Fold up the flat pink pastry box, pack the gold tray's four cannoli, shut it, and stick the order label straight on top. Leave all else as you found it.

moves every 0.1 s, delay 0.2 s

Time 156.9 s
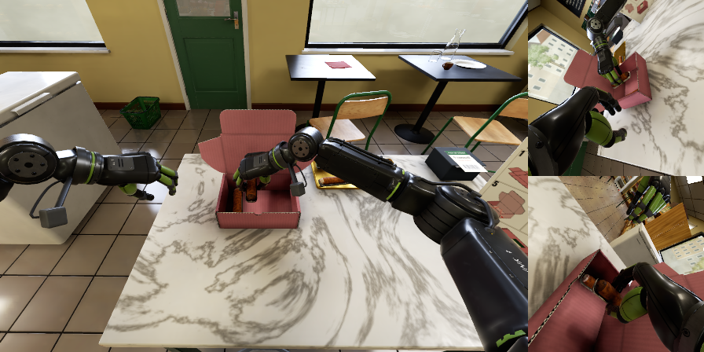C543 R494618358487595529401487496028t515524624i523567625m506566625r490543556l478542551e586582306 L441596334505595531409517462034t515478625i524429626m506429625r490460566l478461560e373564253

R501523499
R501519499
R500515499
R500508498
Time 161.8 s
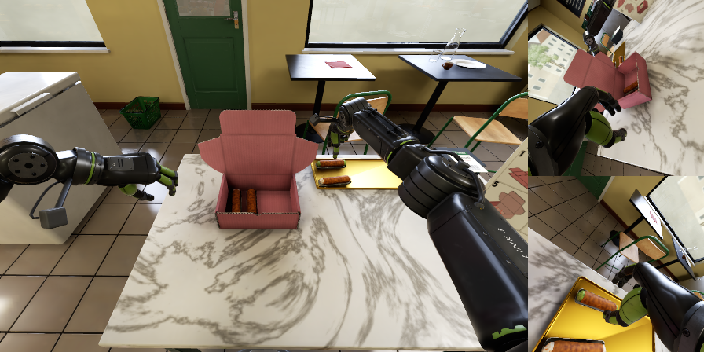C543 R569619410511599499508500600055t514512625i524582625m506582625r490540566l478539560e577568311 L441596334505595531409517462034t515478625i524429626m506429625r490460566l478461560e373564252

R500500499501499500500t501505500i500495500m500495500
R500509497501495500500
R501519494500492501500i500495500m500495500
R502522494500494501500t500504500i500495500m500495500
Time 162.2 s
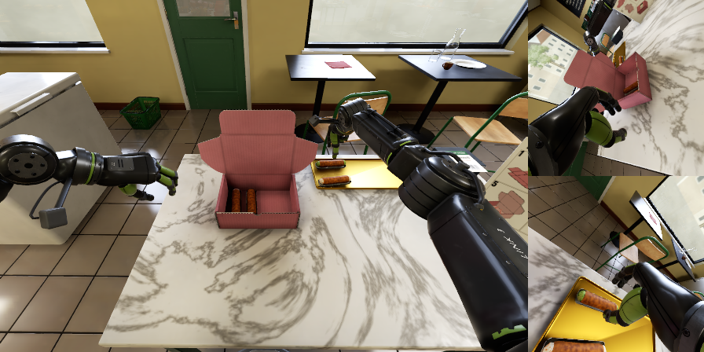C543 R568621410511599500505500600048t515515625i524578625m506578625r490540566l478539560e578569311 L441596334505595531409517462034t515478625i524429626m506429625r490460566l478461560e373564253

R501522496500496500500t500504500i500495500m500495500
R500521498t500504500i500495500m500495500
R500518499t500505500i500495500m500495500
R501510498t500505500i500495500m500495500
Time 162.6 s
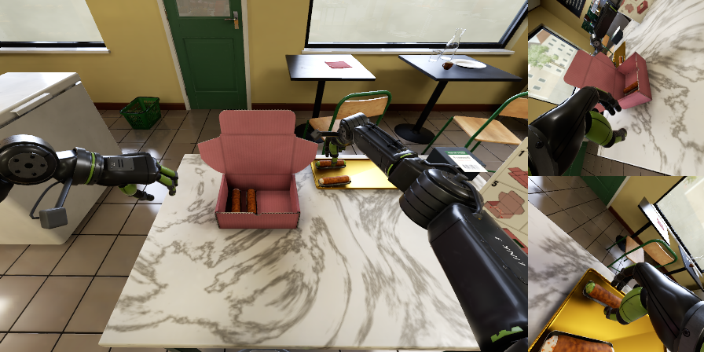C543 R568631409511599500498500600038t515520625i524572625m506572625r490540566l478539560e578574310 L441596334505595531409517462034t515478625i524429626m506429625r490460566l478461560e373564253

Rt500505500i500495500m500495500
Rt500501500i500495500m500499500
R501499499t500504499i500499499m500498499
Rt500510498i500497499m500496498r500500498l501501498
